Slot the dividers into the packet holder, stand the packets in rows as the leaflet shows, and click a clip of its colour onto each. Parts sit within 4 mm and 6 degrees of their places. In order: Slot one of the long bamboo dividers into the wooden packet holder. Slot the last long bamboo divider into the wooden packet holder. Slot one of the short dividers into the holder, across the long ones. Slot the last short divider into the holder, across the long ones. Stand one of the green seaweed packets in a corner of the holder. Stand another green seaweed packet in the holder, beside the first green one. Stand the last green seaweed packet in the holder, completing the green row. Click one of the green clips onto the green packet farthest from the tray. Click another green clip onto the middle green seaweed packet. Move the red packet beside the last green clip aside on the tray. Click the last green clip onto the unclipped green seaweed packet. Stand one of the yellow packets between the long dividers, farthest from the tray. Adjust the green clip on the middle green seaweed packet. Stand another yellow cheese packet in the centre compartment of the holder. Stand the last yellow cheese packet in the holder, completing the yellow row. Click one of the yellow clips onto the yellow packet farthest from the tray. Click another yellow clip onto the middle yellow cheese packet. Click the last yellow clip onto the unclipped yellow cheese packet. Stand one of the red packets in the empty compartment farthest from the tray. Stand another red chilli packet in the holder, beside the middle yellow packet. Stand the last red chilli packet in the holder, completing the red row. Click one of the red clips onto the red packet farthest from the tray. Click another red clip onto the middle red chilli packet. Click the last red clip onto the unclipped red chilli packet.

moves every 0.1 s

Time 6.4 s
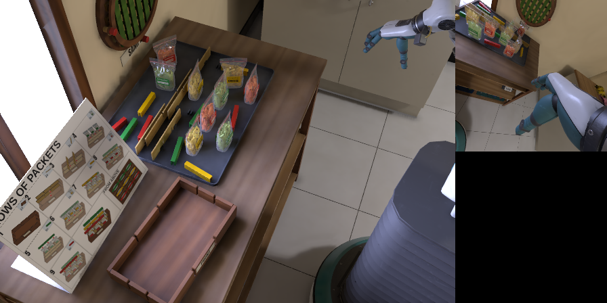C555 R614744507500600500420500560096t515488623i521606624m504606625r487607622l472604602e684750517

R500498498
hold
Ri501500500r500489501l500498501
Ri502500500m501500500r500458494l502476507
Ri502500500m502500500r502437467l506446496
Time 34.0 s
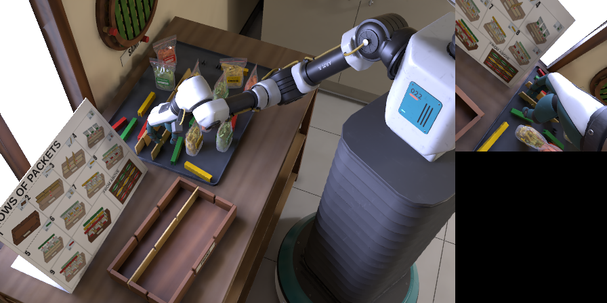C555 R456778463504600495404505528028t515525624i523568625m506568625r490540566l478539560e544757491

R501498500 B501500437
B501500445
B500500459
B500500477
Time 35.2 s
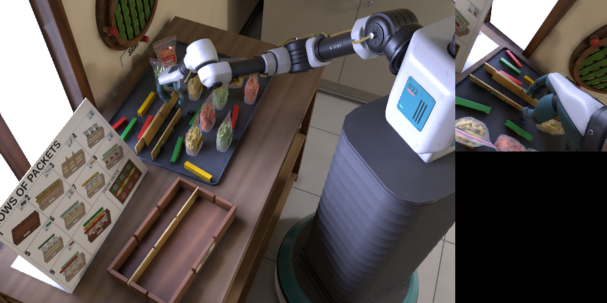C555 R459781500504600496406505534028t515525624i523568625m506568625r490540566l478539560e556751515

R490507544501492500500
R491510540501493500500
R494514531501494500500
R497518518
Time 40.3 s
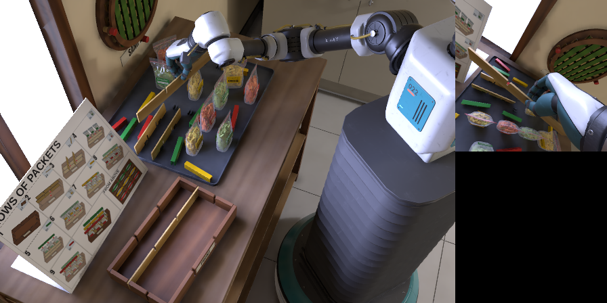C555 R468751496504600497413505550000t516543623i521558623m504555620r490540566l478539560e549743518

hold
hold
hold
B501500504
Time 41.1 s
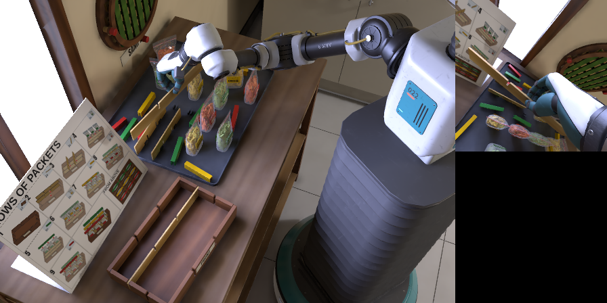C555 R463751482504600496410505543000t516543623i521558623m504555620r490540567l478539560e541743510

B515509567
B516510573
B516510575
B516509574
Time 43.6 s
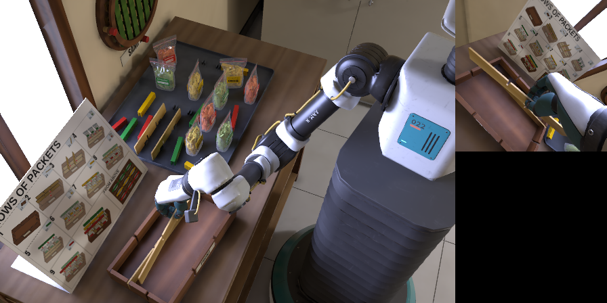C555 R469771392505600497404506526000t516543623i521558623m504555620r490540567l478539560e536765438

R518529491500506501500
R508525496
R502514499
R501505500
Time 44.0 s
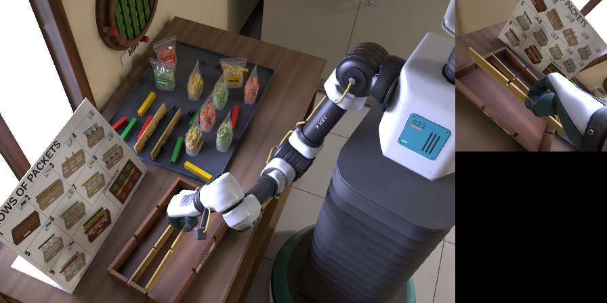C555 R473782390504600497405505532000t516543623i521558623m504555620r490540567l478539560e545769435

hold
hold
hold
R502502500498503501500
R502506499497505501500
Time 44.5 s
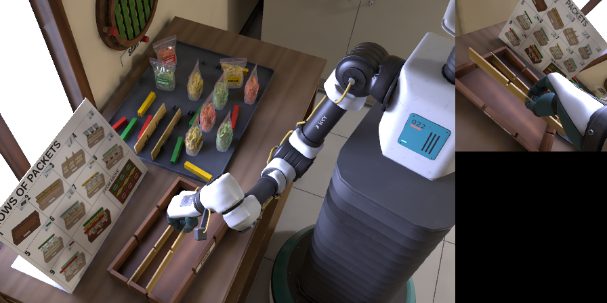C555 R473782390504600496405505532000t516543623i521558623m504555620r490540566l478539560e545769435

R502509500497504501500
R502510500
R501512500
R501513499
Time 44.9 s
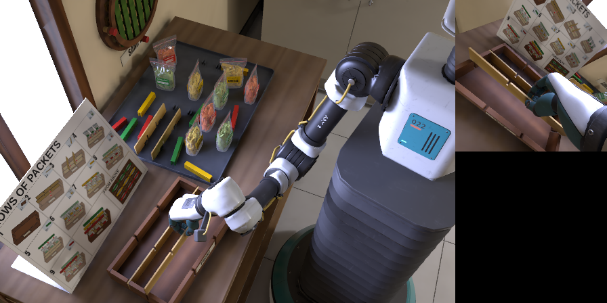C555 R473787390503600493407505536000t516543623i521558623m504555620r490540567l478539560e547770437

R501516500
R501520500
R501518500
R502513500
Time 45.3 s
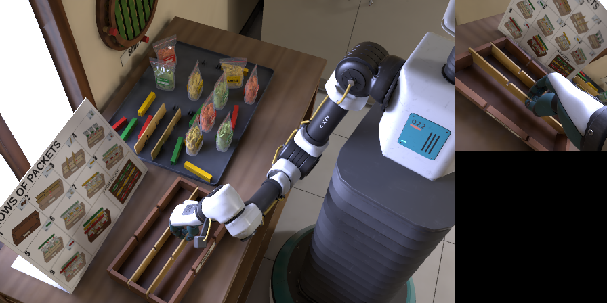C555 R473795390503600493407505536000t516543623i521558623m504555620r490540567l478539560e550771438

R502507500
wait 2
Rt499505498i500494498m500495498
Rt500502499i500498499m500498499
Rt500499500i500501500m500501500
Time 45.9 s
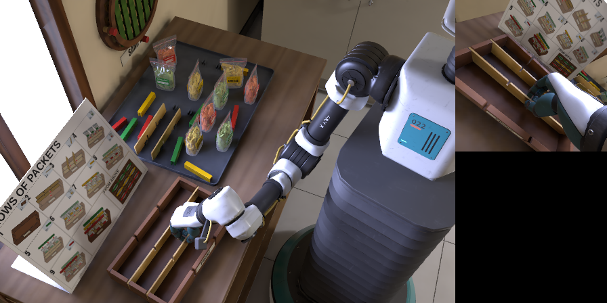C555 R473797390502600493407505536000t516542624i521558623m504555620r490540567l478539560e551772438

Rt500498500i500503500m500503500
Rt500496500i500505501m500505501
R501497499t499484500i501513501m500513503
R500488500t499486501i502512502m502513504
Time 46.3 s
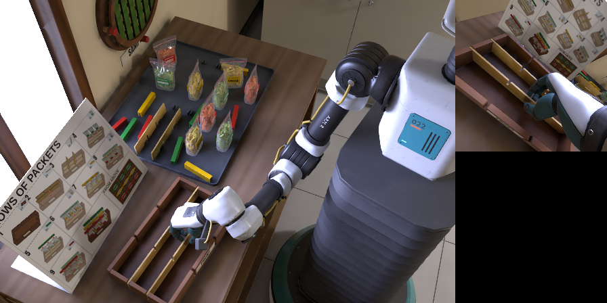C555 R474797390503600493407505536019t516532624i521568624m504565623r490540567l478539560e551772438

R500477500i502505501m502507503
R497466502500498501500i502498501m502501502
R492461503499495501500t500498500
R482461508497491502500
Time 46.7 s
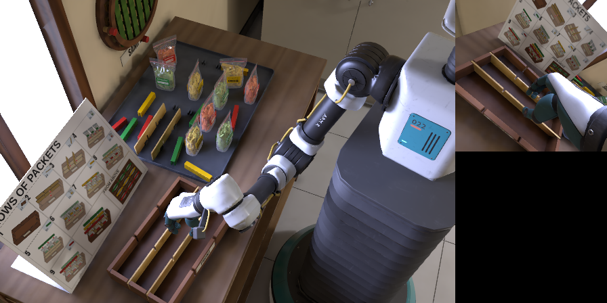C555 R471784390502600492405504531028t515526624i524568625m506569625r490540566l478539560e546770439

R475467511496487502500
R473471513496486502500
R476474511496486502500
R482478509496489501500
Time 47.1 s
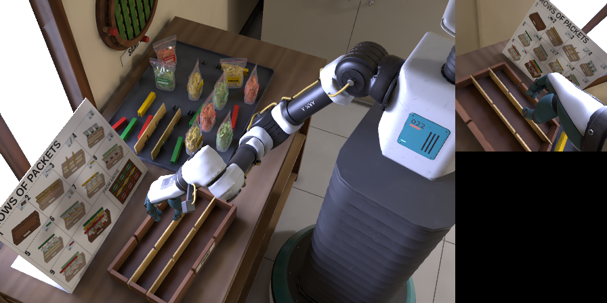C555 R460773395501599487401503513028t515525624i524568625m506568625r490540566l478539560e530761455

R487483506496492501500
R493490503498495501500
R498495500499498500500
hold
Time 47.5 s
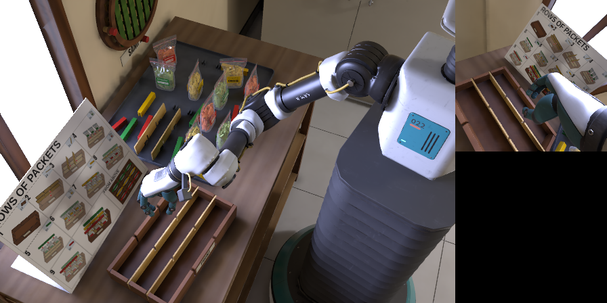C555 R458770396502599484400503507028t515525624i524568625m506568625r490540567l478539560e524754464

hold
hold
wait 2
R500499500
hold
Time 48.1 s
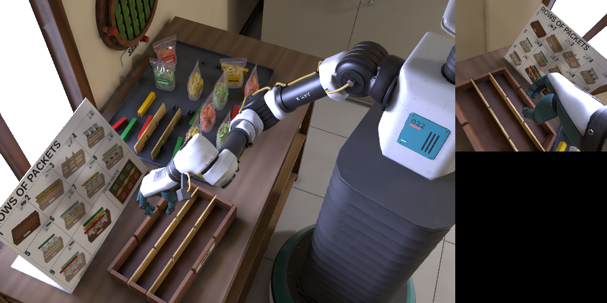C555 R457770397502599484400503507028t515525624i524568625m506568625r490540567l478539560e524753464

hold
hold
B500500496
B500500486
B500500470
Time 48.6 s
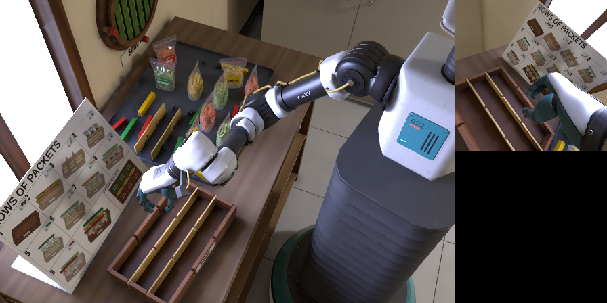C555 R457770400501599484400503510028t515525624i524568625m506568625r490540567l478539560e524753466

B500500455
B501500442
B501500432
B500500426
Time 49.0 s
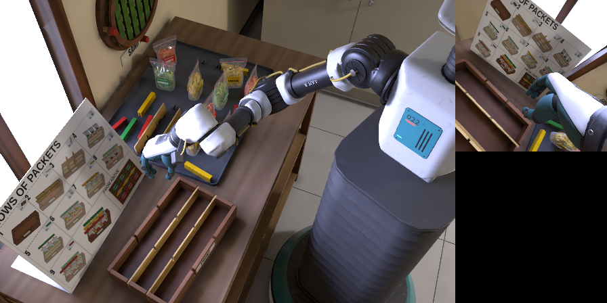C555 R456770428499599484404503527028t515525624i524568625m506568625r490540567l478539560e533753479

B500500425
B500500428
B501500433
B500500444
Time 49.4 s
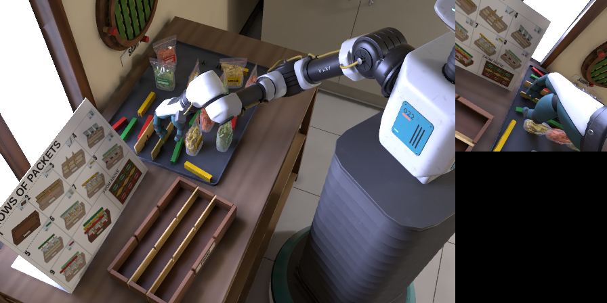C555 R461770459495599484411503545028t515525624i524568625m506568625r490540567l478539560e547753495

B500500457
B500500473
hold
hold
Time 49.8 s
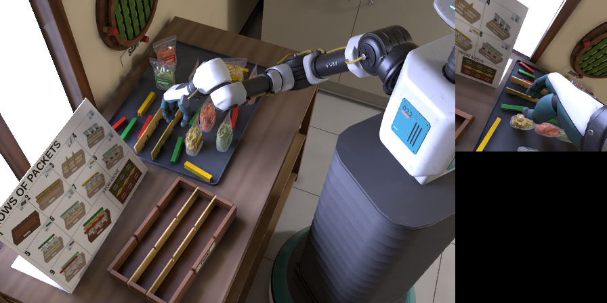C555 R464770470494599485414503551028t515525624i524568625m506568625r490540567l478539560e554753500

hold
hold
hold
R500499500
R496505506499496501500
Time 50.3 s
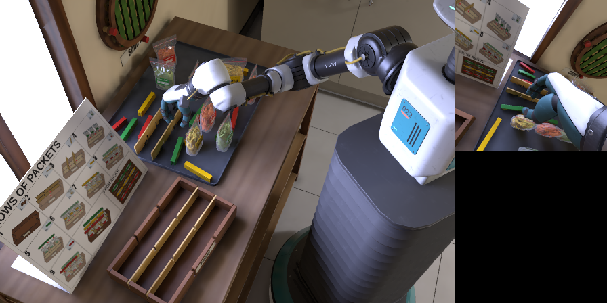C555 R464770469494599485414503551028t515525624i524568625m506568625r490540567l478539560e553753500

R490512513498492502500
R485520522496487503500
R481525527495485503500
R481529528495484503500
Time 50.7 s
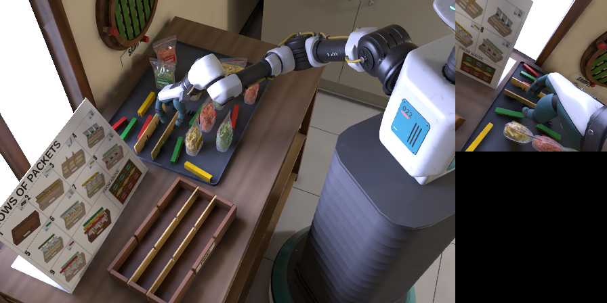C555 R458778477495598480407502537028t515525624i524568625m506568625r490540567l478539560e556742514

R483530524495486503500
R489529514497491503500
R496526506
R500516500
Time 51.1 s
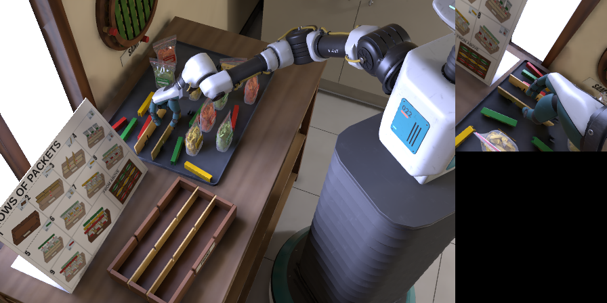C555 R453790483495597474403501523028t515525624i524568625m506568625r490540567l478539560e557742515

hold
hold
R501499499
hold
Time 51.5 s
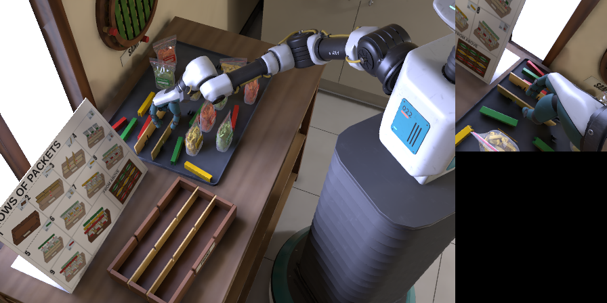C555 R453792483495597475403501524028t515525624i524568625m506568625r490540567l478539560e558743514

R501503499
R500510500
R500516500
R501517500
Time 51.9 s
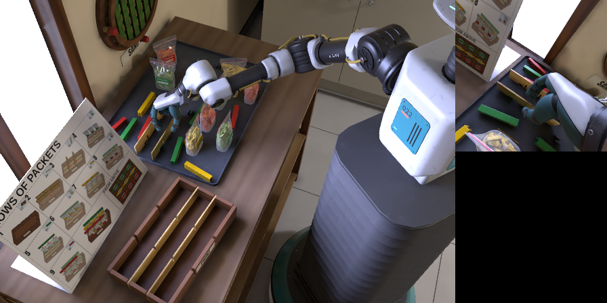C555 R453797484495597475403501524028t515525624i524568625m506568625r490540567l478539560e558746512

R501515499500500500500
R501512499
R501509499
R501504500
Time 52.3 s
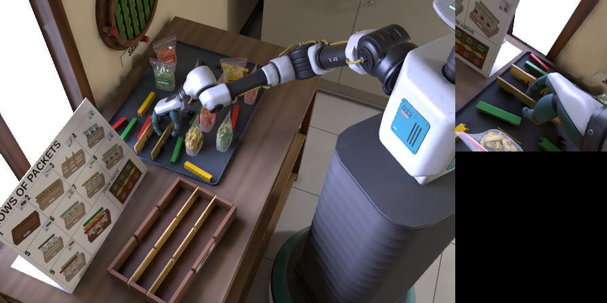C555 R453802483495597474403501524028t515525624i524568625m506568625r490540567l478539560e559750509

hold
hold
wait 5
Rt500508501i498496501m498496501
Rt500511500i498492498m498492497
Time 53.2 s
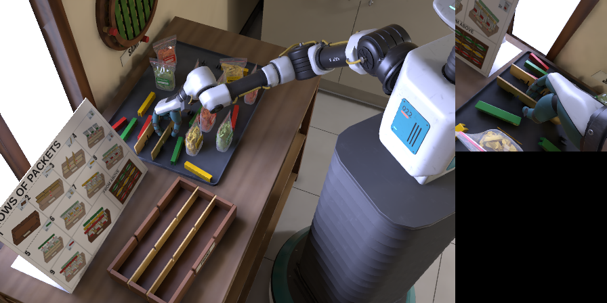C555 R453802484495597474403501524026t515526625i523568626m506568626r490540567l478539560e559750508

Rt501512499i498492498m498492497
Rt502515497i499492498m500492497
Rt502514496i499492497m500492496
Ri500492497m500493496
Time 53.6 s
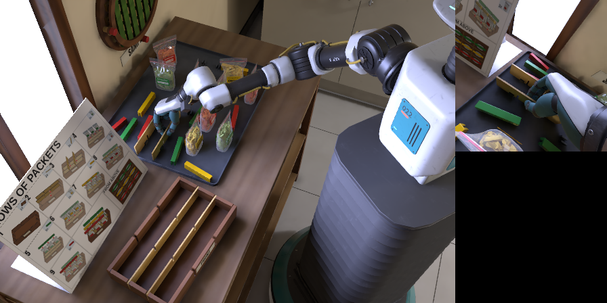C555 R453802484495597474403501524000t517542623i521558623m504556621r490540567l478539560e559750508

Rt502512496i500492497m500493496
Rt502516494i500492497m500493497
Rt501517493m501493497
Rt501519492m501493496
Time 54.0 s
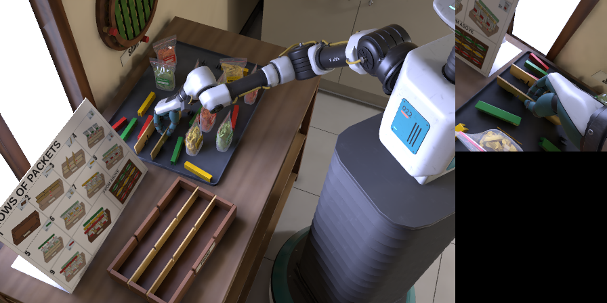C555 R453802484495597474403501524000t517543623i522558623m504555621r490540566l478539560e559750508

Rt500520491
Rt500520490
hold
R500492500
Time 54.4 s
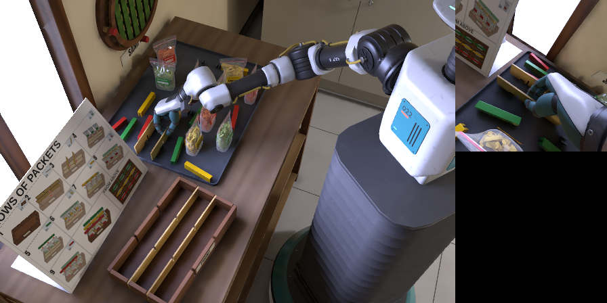C555 R453802484495597474403501524000t517544623i522558624m504555621r490540567l478539560e559750508

R500481500
R501467500
R501456499
R501449494500498500500
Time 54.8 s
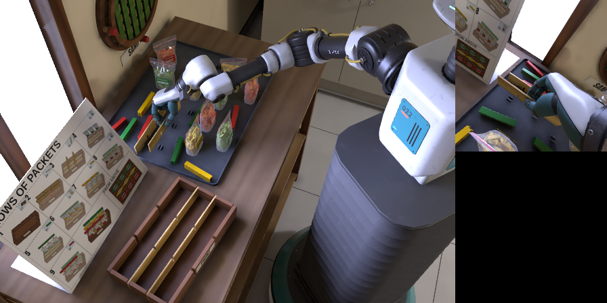C555 R453788484494597475403501524000t518544623i522558624m504555620r490540567l478539560e558742515

R501446486500494499500
R502455473500489500500
R502472461500484500500
R502489453499481500500
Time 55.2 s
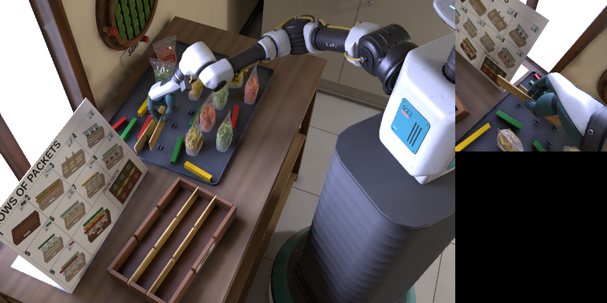C555 R453774475498597474401501510000t518544623i522559624m504555620r490540566l478539560e553734519

R502496450499479500500
R502500449500479501500
R502500450500479501500
R502500450500479500500
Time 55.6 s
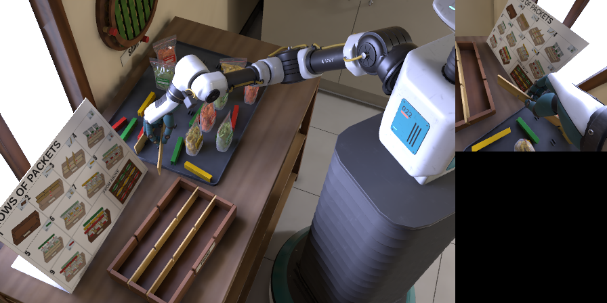C555 R454774452506596474403500478000t518544623i522559624m504555620r490540567l478539560e548748502

R503500450499479500500
R503500451499480501500
R503500451500480501500
R503500451500479501500
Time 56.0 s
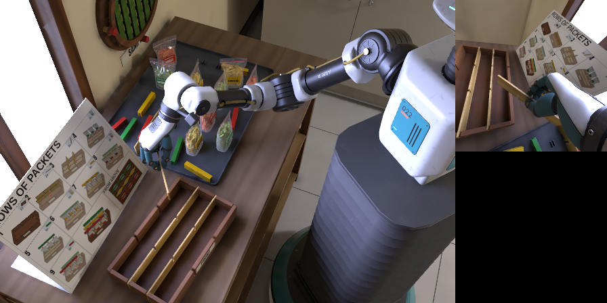C555 R455775432513596477413500451000t518544623i522559624m504555620r490540567l478539560e542755482

R503500451500479501500
R503500451499479501500
R503499450499480500500
R503499451499480500500
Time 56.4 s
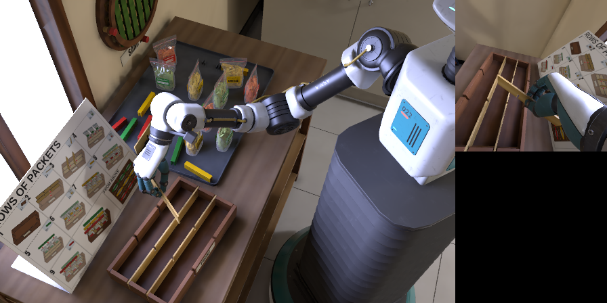C555 R456776412519596480431499428000t518544623i522559624m504555620r490540567l478539560e536755462

R503499450500480501500
R503500451500479501500
R504500451499479501500
R504500452499480501500
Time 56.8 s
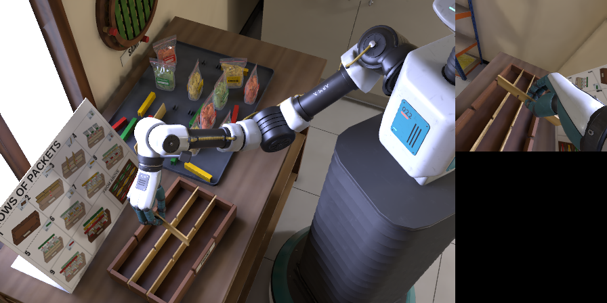C555 R457776393523596486455498411000t518544623i522559624m504555620r490540567l478539560e530748444

R503501454500481500500
R503506464500486500500
R503515478499492501500
R503518493500497501500
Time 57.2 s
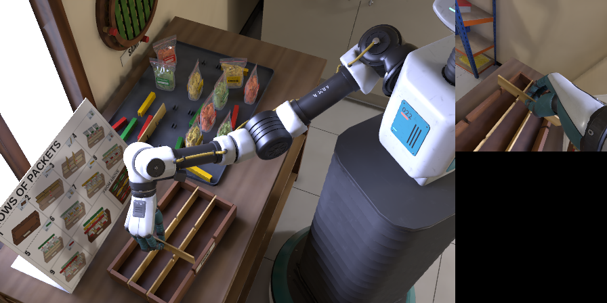C555 R458781380525596490471497404000t518544623i522559624m504555620r490540567l478539560e526738432

R501510499
hold
hold
R502498500
hold
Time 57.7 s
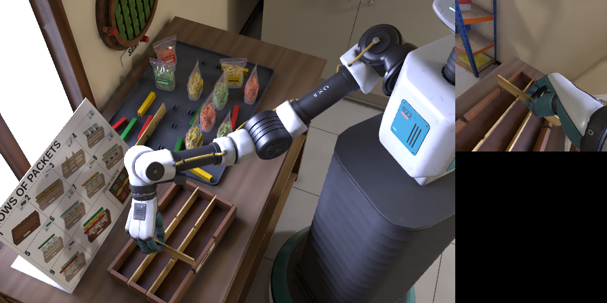C555 R457783380525596490472498404000t518544623i522559624m504555620r490540567l478539560e526738431

hold
R501505501500503500500
R501511501500505500500
R502513501501504500500
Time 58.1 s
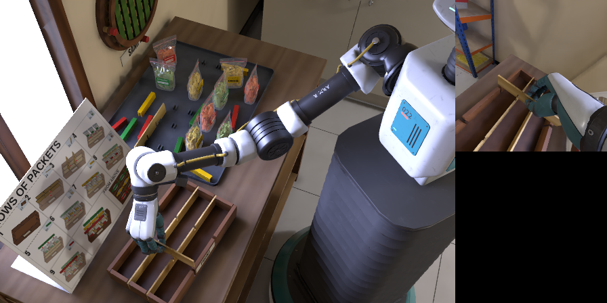C555 R457785381525596489468498405000t518544623i522559624m504555620r490540567l478539560e527740432

R502510499
R502511499
R502513500
R501516500
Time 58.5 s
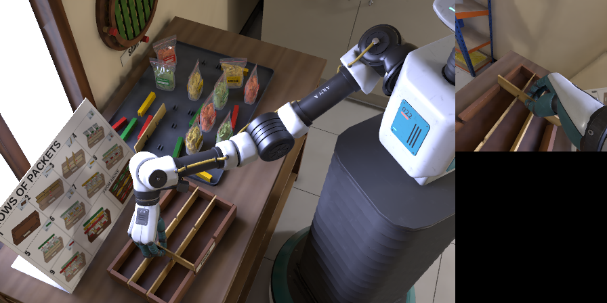C555 R458790381525596490467498406000t518544623i522559624m504555620r490540567l478539560e527740431

R501519500
R502517499
R502513500
R502506500
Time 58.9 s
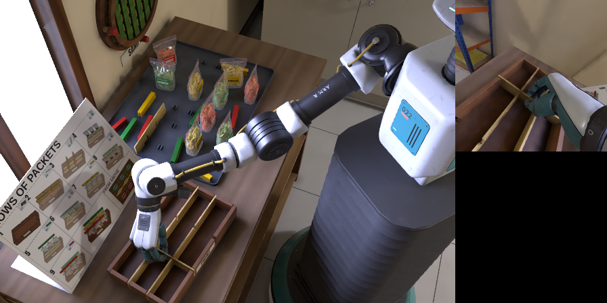C555 R458798381525596490467498406000t518544623i522559624m504555620r490540567l478539560e526738431

hold
hold
Rt500510496i500495498m500496498
Rt501500500i500499500m500499500
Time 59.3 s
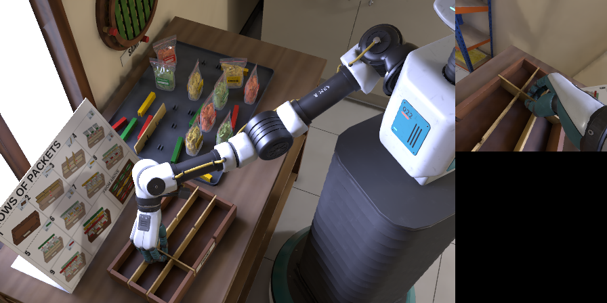C555 R457798381525596489467498406000t518544623i522559624m504555620r490540567l478539560e526738431

Rt500498500i500502500m500502500
Rt499496500i500504500m500504500
R502500500t498487501i500510501m500511502
R502496500t498484501i501511501m501513504
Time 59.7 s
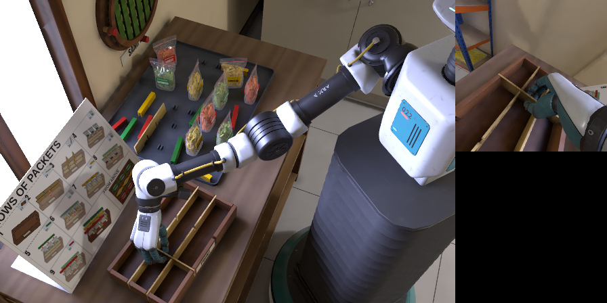C555 R457799381525596490467498406009t517538623i523564624m504560621r490540567l478539560e526738431

R502485499t498488501i501506501m501508504
R502471500i501500500m501502502
R501456500i500498501
R501446500t499499500m501500500
